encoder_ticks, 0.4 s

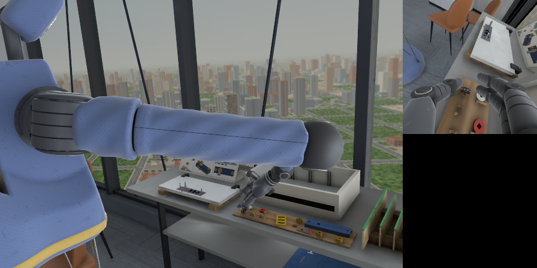R joints 78 44 -100 88 -42 29 111, 798 -102 71, -10 73 -68, 89 37 26, 29, tips 0 -27 176, 15 25 178, -15 25 178. Torso joints 743. Base. Camera -163 -959 684, 64 73 -23, 74 -67 -8
2939,2547,911,3053,1571,2379,3310,29,0,-27,176,15,25,178,-15,25,178,743,0,0,2048

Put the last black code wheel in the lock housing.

2920,2539,910,3036,1579,2378,3295,29,0,-27,176,15,25,179,-15,25,179,743,0,0,2048
